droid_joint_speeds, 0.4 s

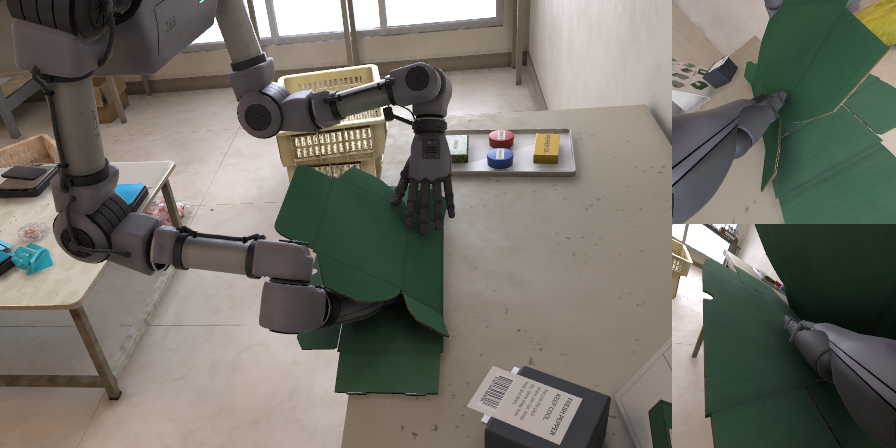R joints -18 1 103 53 -60 -71, 335 -118 758, 14 29 -95, 55 77 31, 29, tips 56 104 75, 30 142 98, 5 154 101, -20 145 97, -44 121 87. L joints 5 -7 99 28 -102 -76, 398 143 830, -8 5 -100, -10 99 6, 32, tips 58 -103 74, 31 -147 92, 5 -154 102, -20 -144 98, -44 -121 88. Torso joints 533. Base. Camera 574 -929 1512, -26 80 -54, 96 23 -13

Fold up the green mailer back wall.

[0.01, -0.01, 0.00, 0.00, 0.00, 0.00, 0.85, 0.000, 0.000, 0.000, 0.000, 0.000, 0.000, 0.000, -0.002, 0.002, 0.000, -0.001, 0.002, -0.002, 0.002, -0.004, 0.35, 0.29, -0.34, 0.73, -0.10, 0.22, 0.68, -0.002, -0.002, 0.000, 0.000, 0.004, 0.007, 0.000, 0.000, 0.000, 0.000, 0.000, 0.000, 0.000, 0.000, 0.000, 0.000, 0.000, 0.000, 0.000]
